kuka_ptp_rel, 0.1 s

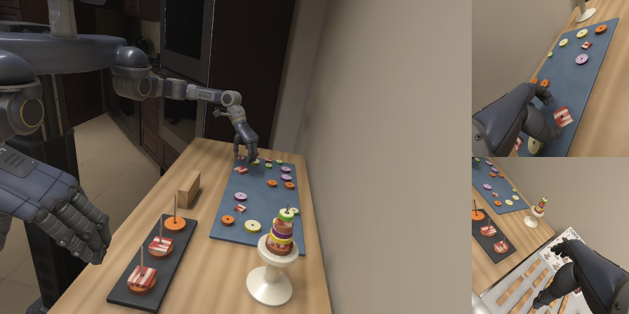R joints 76 82 -42 82 91 -102 -24, 443 -432 273, -1 1 -100, 88 48 0, 96, tips 15 -12 123, 21 106 124, 4 106 125, -13 107 122, -28 104 102. L joints 85 78 -87 97 88 -58 -16, 475 367 77, 0 0 -100, -91 41 0, 53, tips 15 -13 125, 24 -81 126, 6 -81 126, -10 -40 66, -22 -39 59. Torso joints 582. Base. Camera 717 -625 542, -24 88 -42, 94 32 12

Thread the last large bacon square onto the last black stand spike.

R: PTP_REL {A1 0.02, A2 -0.04, A3 -0.02, A4 0.06, A5 -0.02, A6 0.02, A7 0.01}
L: PTP_REL {A1 0.06, A2 -0.14, A3 -0.83, A4 -0.27, A5 -0.03, A6 0.81, A7 -0.35}
L: GRIP(53.8)
